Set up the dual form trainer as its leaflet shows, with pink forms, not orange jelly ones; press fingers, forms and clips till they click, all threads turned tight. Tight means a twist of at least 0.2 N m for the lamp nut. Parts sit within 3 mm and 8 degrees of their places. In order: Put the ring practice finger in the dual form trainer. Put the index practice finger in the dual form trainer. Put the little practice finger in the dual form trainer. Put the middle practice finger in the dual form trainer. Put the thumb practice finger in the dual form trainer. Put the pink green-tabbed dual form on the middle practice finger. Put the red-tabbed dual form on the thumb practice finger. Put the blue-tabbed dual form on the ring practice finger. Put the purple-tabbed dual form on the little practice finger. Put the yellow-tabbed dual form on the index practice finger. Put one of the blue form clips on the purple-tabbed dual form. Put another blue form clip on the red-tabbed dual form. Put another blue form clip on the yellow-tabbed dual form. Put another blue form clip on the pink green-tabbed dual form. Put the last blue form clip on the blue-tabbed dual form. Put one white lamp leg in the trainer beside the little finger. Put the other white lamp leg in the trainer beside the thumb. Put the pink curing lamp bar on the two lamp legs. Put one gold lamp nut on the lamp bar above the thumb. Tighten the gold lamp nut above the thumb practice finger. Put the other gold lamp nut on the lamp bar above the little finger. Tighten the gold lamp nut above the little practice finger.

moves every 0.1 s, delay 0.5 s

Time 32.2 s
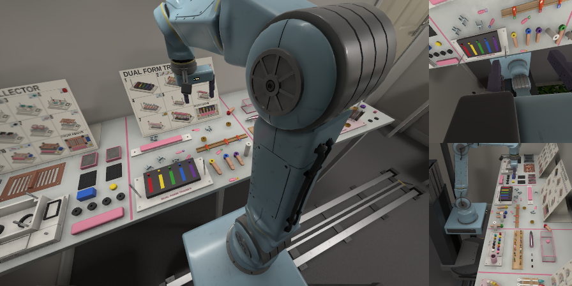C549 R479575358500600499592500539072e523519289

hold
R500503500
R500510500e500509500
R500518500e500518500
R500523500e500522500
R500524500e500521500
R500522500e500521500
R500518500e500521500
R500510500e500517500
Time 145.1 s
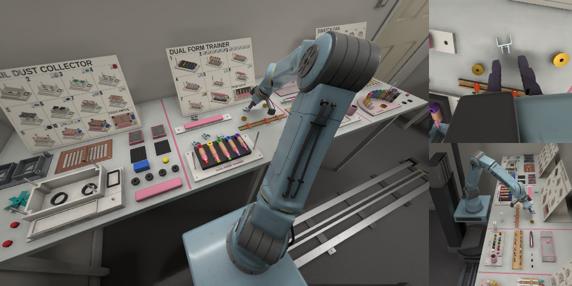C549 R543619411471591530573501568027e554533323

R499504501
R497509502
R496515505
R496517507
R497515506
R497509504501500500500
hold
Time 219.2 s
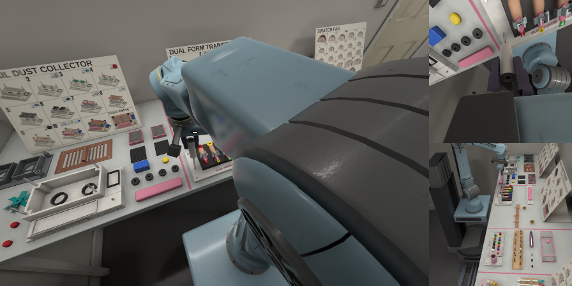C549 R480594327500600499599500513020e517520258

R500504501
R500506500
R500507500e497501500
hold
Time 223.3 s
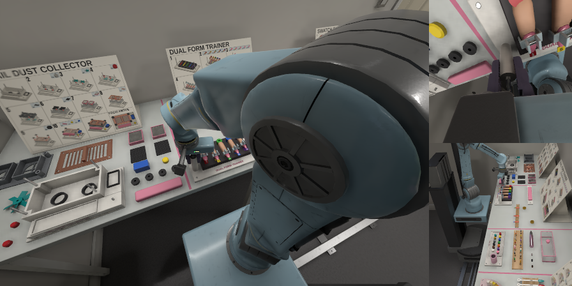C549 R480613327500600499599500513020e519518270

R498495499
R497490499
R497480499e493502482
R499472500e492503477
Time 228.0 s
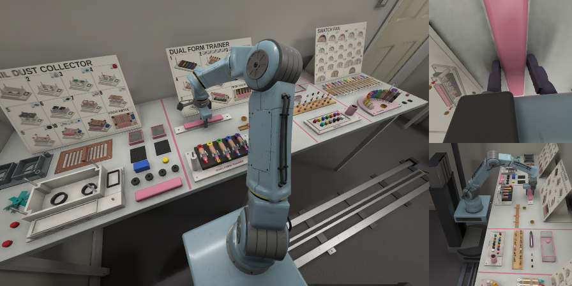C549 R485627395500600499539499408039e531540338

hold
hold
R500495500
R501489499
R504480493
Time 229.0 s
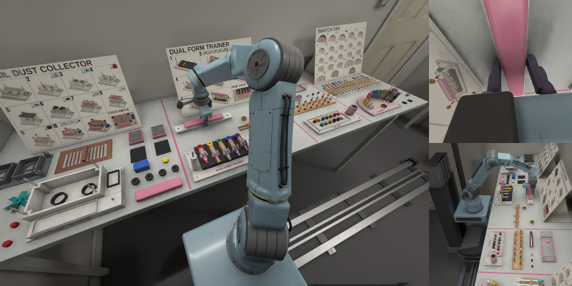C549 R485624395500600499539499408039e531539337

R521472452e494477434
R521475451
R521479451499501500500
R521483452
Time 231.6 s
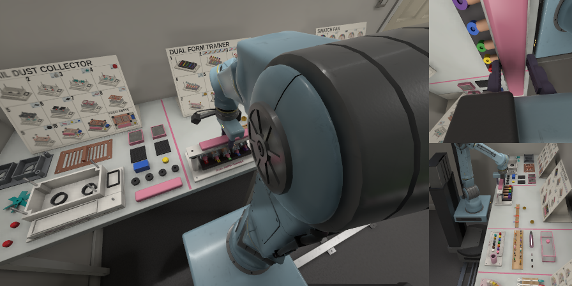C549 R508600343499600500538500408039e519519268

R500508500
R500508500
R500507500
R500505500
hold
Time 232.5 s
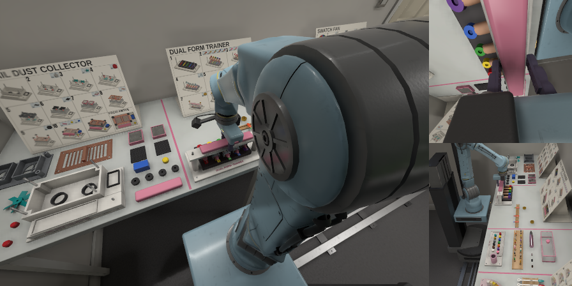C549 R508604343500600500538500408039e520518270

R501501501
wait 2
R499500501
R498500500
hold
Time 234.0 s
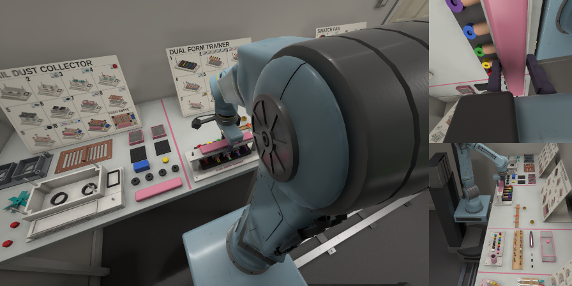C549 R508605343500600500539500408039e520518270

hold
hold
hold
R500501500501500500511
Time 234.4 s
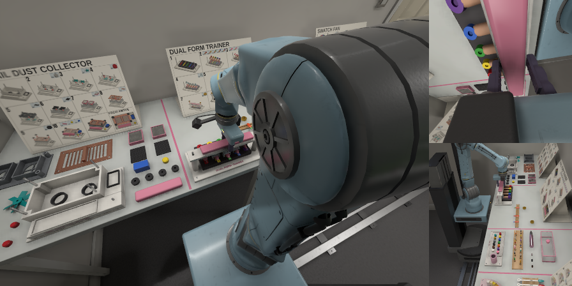C549 R509605343499600500538500408039e521518270

hold
hold
hold
R500498501
R499494503
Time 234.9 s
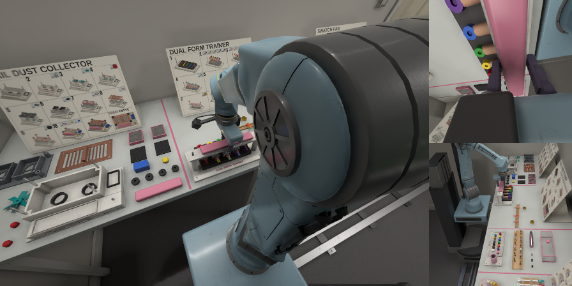C549 R508605343500600500538500408039e521518271

R499487503
R499480502
R503479507500497500489
R508483518500492500500
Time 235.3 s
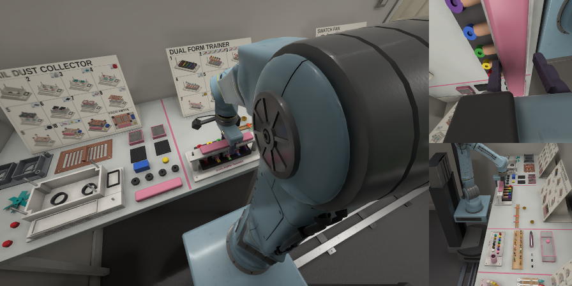C549 R508605343500600500538501408050e521518270

R513491531499487500500
R517498543499482500500
R521505550500479500500
R522509553501477500500
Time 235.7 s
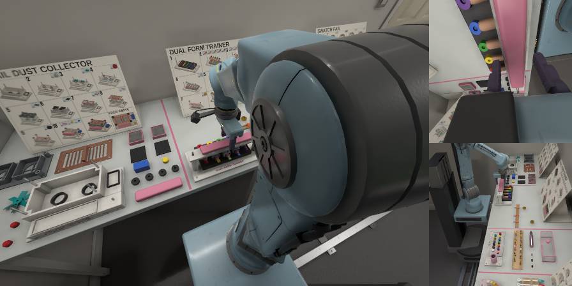C549 R508599345500600501539501408049e520519269

R522514554501477500500e533511557
R522518554500478500500
R523523552500478500500
R520527548501479499500
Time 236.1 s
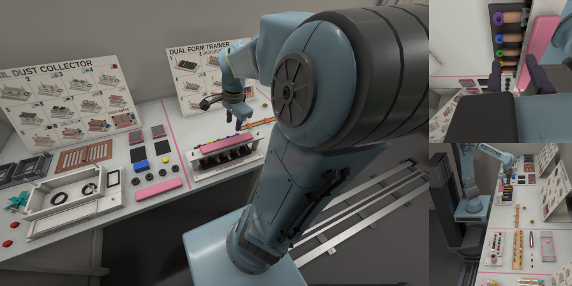C549 R514596360499600499558500419039e527518280

R516529541501483499500
R512530530501488500500
R507526518501492500500
R503518508
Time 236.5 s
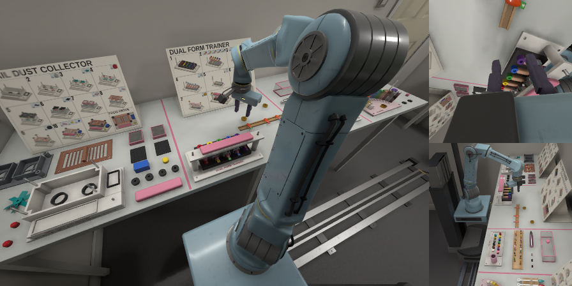C549 R524603383499600499582500443039e541523305

R500510503500499500500
hold
R500501500
hold
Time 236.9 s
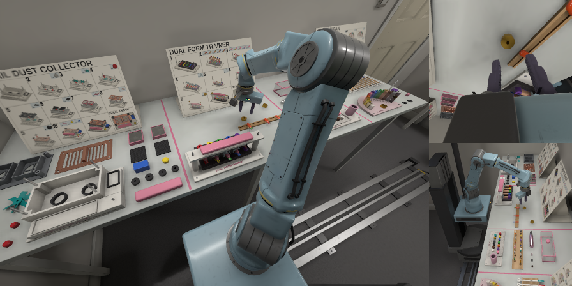C549 R531615399499600499593500464039e550532324

hold
hold
hold
hold
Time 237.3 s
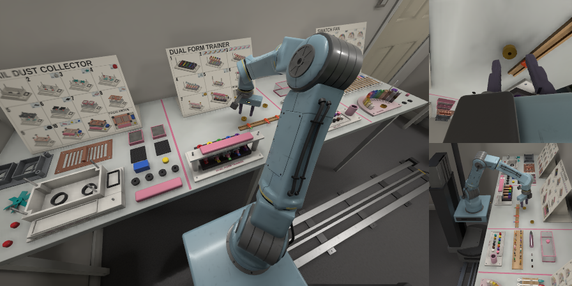C549 R531619400500600499594500466039e551535328

R500504500
R500508500
R501513499
R501516499
R501514500e505505505
R501509500e505504503
R501504499
hold
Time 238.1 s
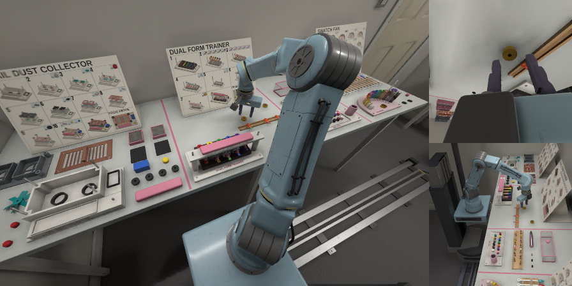C549 R531621400500600500594500466039e551535328

R500500500
R500500500500499500479
hold
R500500500
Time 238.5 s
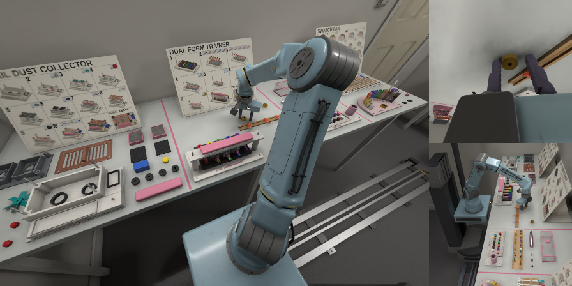C549 R532626400500600500594500466039e553537330

hold
hold
hold
hold
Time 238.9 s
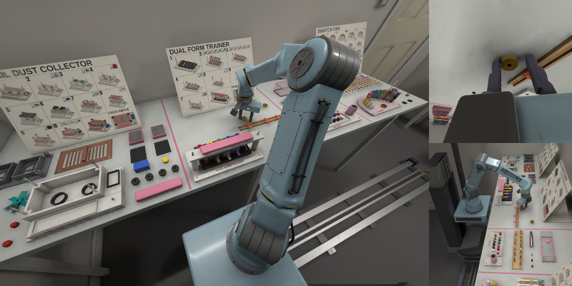C549 R532627400500600500594500466039e553537330

R500500500500500500490
hold
hold
hold
hold
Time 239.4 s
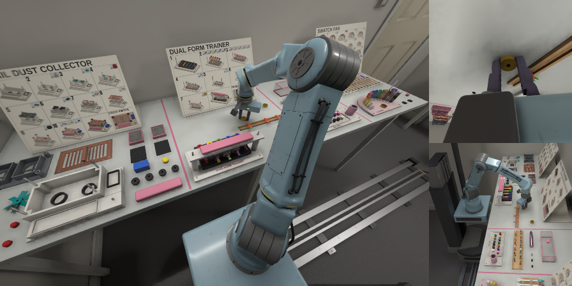C549 R532627400500600499594500467024e553537330

R500495500
R499488499
R495481493
R489478485
R480475473500501500500
R473473464
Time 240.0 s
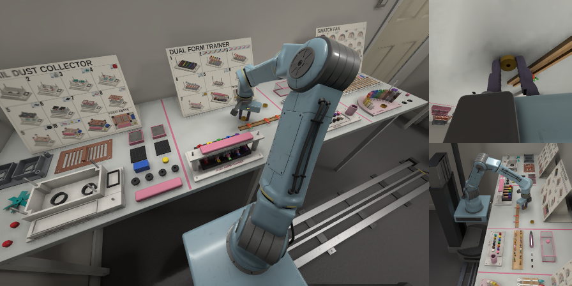C549 R532627400500600499594500466024e553537330

R469473459500501500500
R468476456
R467478454
R466479454499501500500
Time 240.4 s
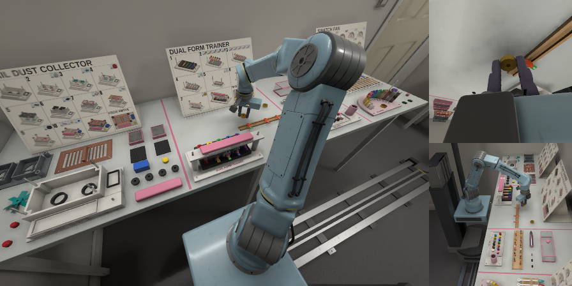C549 R529619396500600500594500466024e550533325

R465480454
R465481453
R465482452499501500500
R465484453
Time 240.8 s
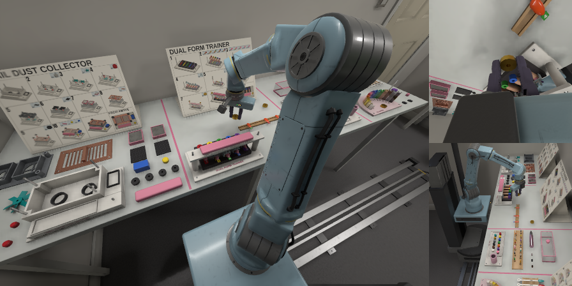C549 R517608379500600500594500465024e541524308

R465487453e474502452
R466489454500501501500e476504453
R471495461e483505463
R477500469
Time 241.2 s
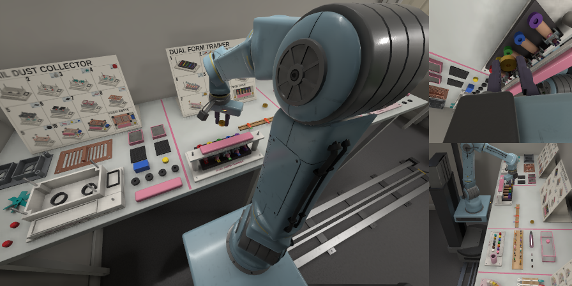C549 R502599359500600500593500464024e529518287

R485505480
R493507490
R498505497
R499501499
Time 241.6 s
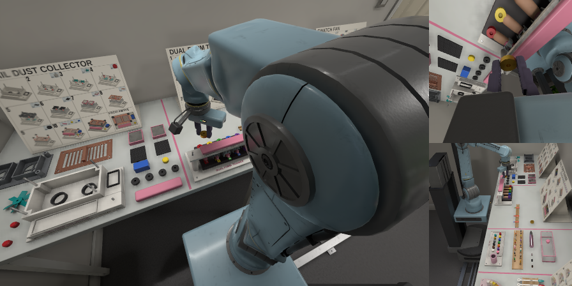C549 R487593338500600500593500462024e518519266

hold
hold
hold
hold
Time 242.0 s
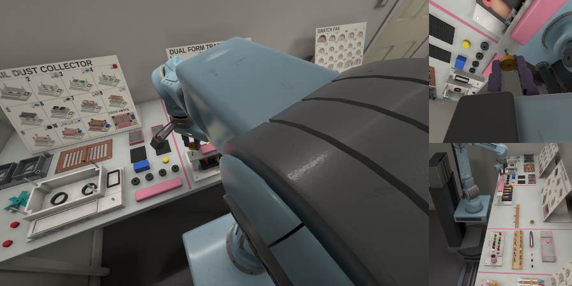C549 R480594329500600500592500462024e515520258

hold
R500503500
R500507500
R500508500499500499500
R500506500
R500505501
R500505500
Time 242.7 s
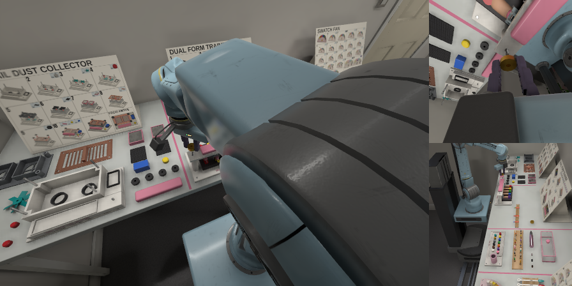C549 R479595329499600499593500462024e515520258

R500505500
R500504500
hold
R500501500
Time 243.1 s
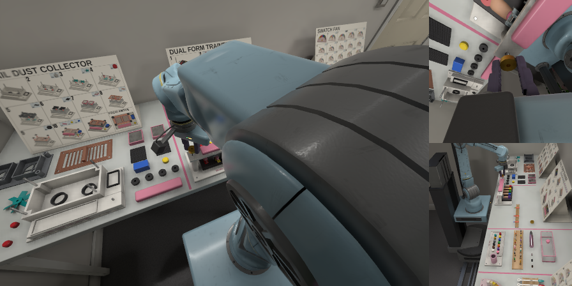C549 R479598328500600499593499462024e516520260

hold
hold
R500501500
R500503500
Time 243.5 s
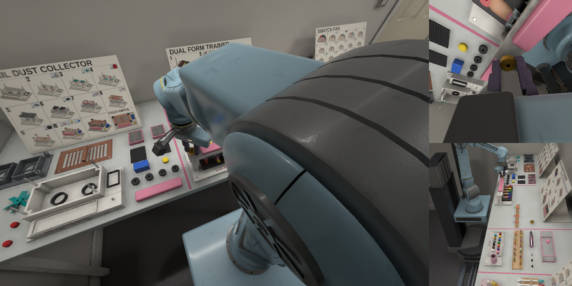C549 R479600328500600498593499462024e516520262

R500504500
R500504500500502500500
R500502501500510500500
R501501502500520500500
R502501504500536500500
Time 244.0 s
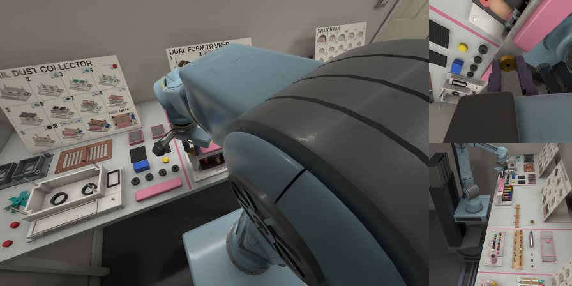C549 R479600328500600499593499462024e516520262

R503501504500548500500e476507489
R504501504500554500500
R505501503500555500500
R505501502500555500500
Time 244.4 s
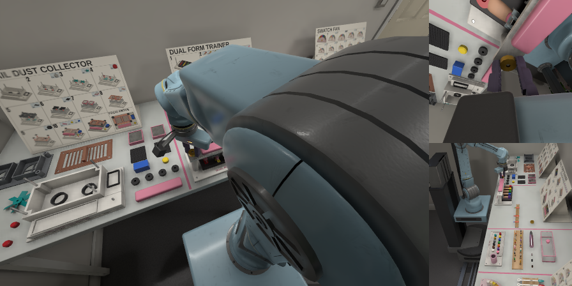C549 R480601329500600498590499456024e515520262

R505501501500555500500
R505501500500555500500
R505501499500553500500
R504501499500542500500
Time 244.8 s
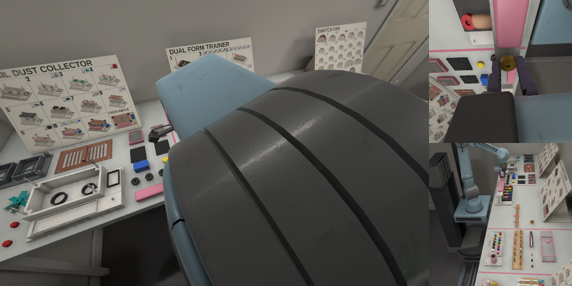C549 R481601330499600498546499411024e506522258

R502501500500529500500
R501501501501515499500
hold
hold
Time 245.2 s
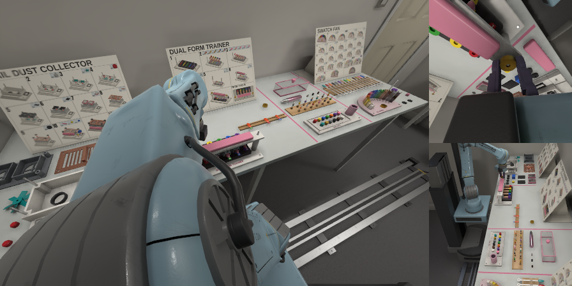C549 R484601330498600499466498406024e488530251

R500501502500501500510
R500501502500501500508
hold
hold
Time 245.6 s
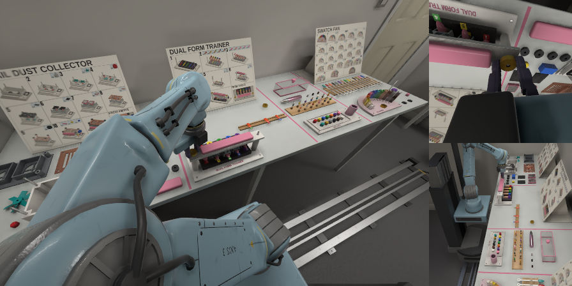C549 R485601329499600499428498430024e476537249

R500499500501498500500
R500495501501490500500
R499490502500480500504
R498491504500466500500
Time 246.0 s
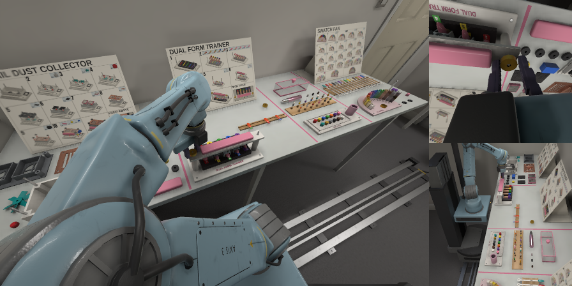C549 R485601329498600499428498431032e476537250

R496494505500454500500e541476511
R494497504500448500500e544477514
R492499502500448500500e543480515
R492500499500448500500
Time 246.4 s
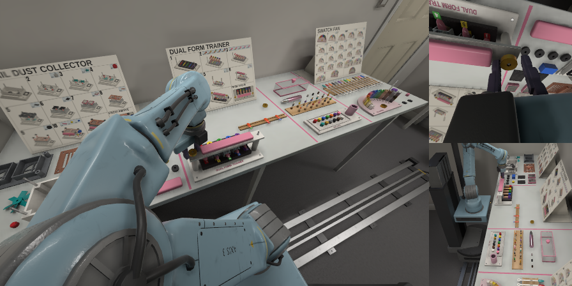C549 R485600330499600500432499427032e478536249

R493500498500449500500
R494500496500448500500
R494500495500448500500e524493511
R495500494500448500500e517496507
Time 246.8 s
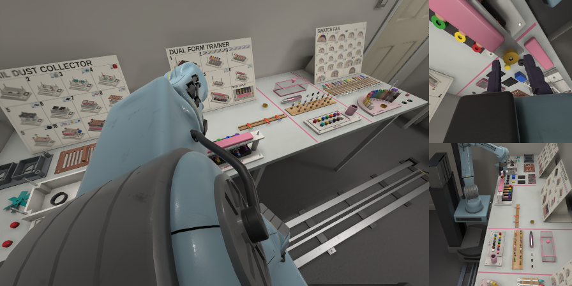C549 R483597331499600499489499401036e495527253

R497500493500448500500e515497504
R499500493500448500500e513498502
R499500492500448500500e510499499
R501500492500448500500
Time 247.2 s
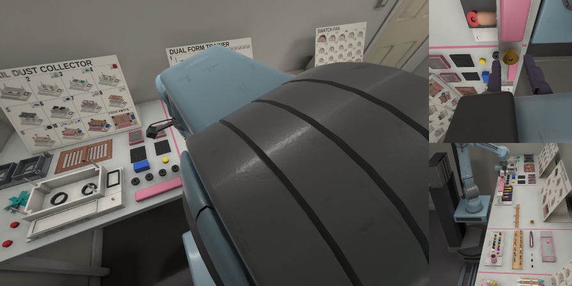C549 R480598331499600499564499423036e512521260

R503500493500448500500
R504500494500448500500
R505500494500450500500
R506500495500451500500
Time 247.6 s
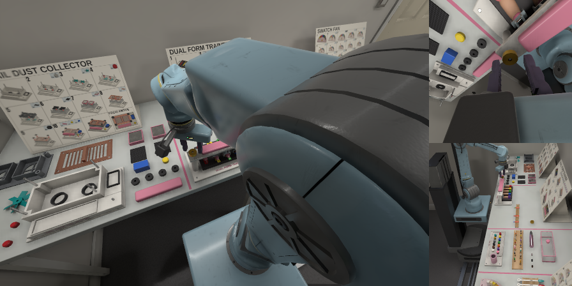C549 R478598328500600499600500491036e518519262

R506500497500451500500e506500495
R505501498500459500500
R504503499500472500500
R503507500500484500500
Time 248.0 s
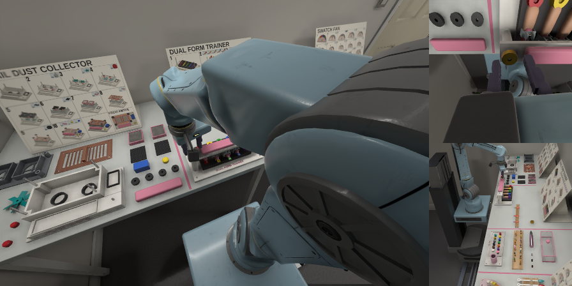C549 R479598325500600499576501565036e523519262

R501509500
R500507501
R500504503500500500482
R500501503
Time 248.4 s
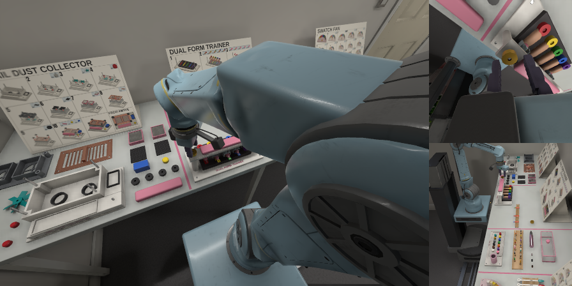C549 R482598323501600499517501599036e526519260

hold
hold
hold
hold
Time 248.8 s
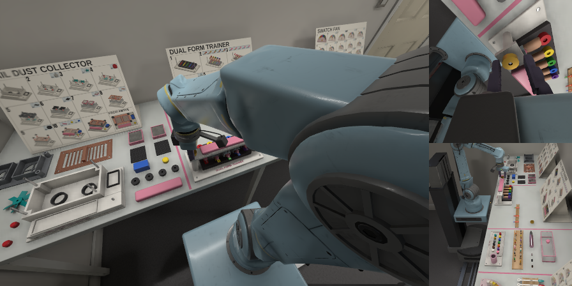C549 R482601323501600499502501600036e526519262

R500500500500501500500
R499500500500508500490
R498500501500519500500
R496500502501532500500
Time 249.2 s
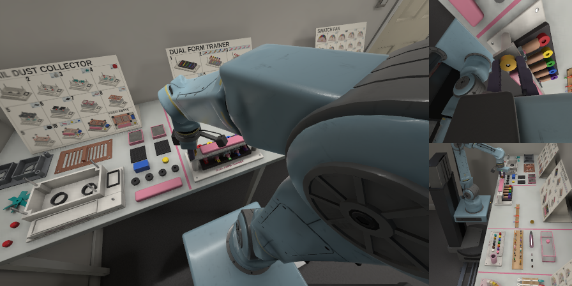C549 R482602324501600499502501600024e526519263

R495500502501543500500
R495500504500549500500
R495500505500551500500
R496500506501551500500e491501501
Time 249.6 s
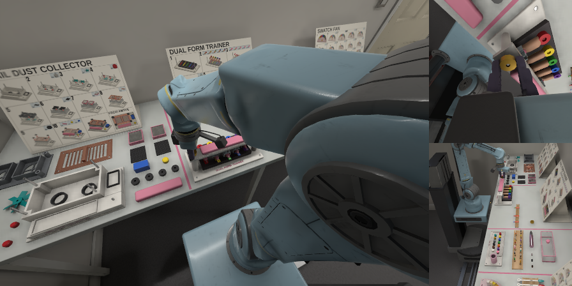C549 R482602324501600499507501600024e526519263

R497500506501550500500
R498500507500551500500
R499500507500552500500
R501500507500553500500
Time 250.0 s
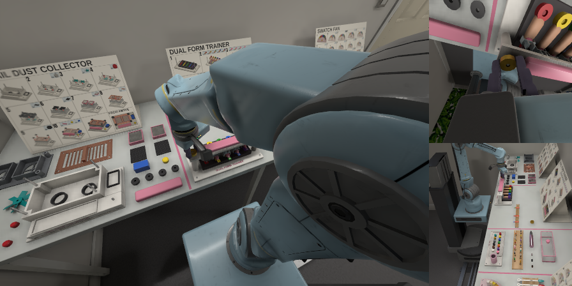C549 R480602325501600499562501579023e524519264

R502500507500555499500
R503500507500555499500e486502495
R504500506500556500500
R505500505500556499500
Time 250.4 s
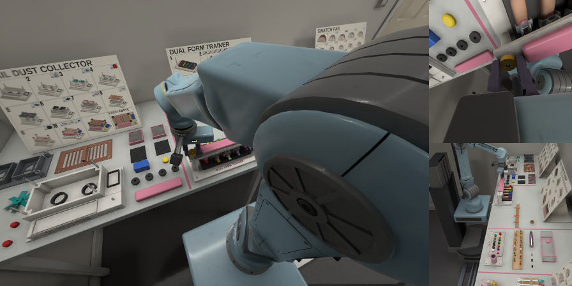C549 R479602327500600498600500504023e521519264

R506500504500556499500
R507500503500556500500e465511482
R507500501500556500500
R507500500500556499500
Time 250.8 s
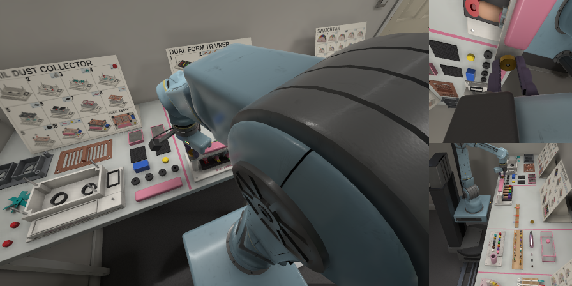C549 R480602329499600498577500437023e516519263

R506500499500555499500
R506500497500556500500
R505500496500556500500
R504500495500556500500
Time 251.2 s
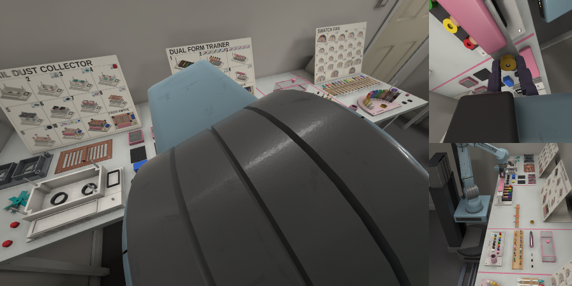C549 R482601330498600499493499400024e505523257

R503500495500557499500
R502500494500556499500
R500500495500555500500
R499500495500553500500
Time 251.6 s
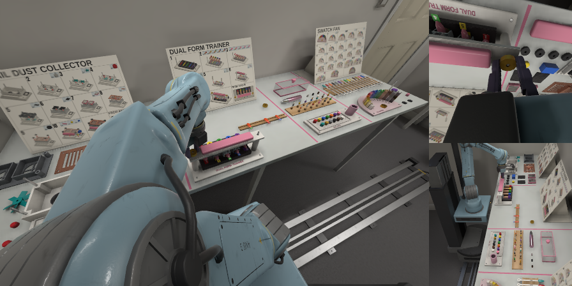C549 R485601329498600500421498438023e485533249

R499500496500542499500
R499500498500527499500e479524509
R499500499500513500500
R500500500
